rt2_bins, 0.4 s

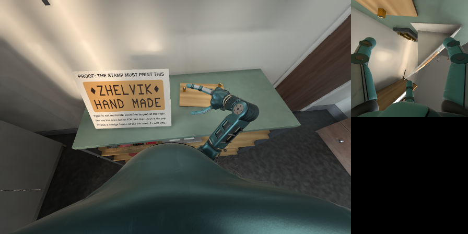R 470 -149 145, 54 74 -41, -72 65 23, 148, tips 0 -84 152, 73 42 152, -73 42 153. Base. Camera 97 -7 599, 50 -5 -86, -11 -99 0

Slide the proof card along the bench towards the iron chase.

1 128 128 128 128 128 128 0 128 128 128 128 128 128 128 128 128 128 128 128
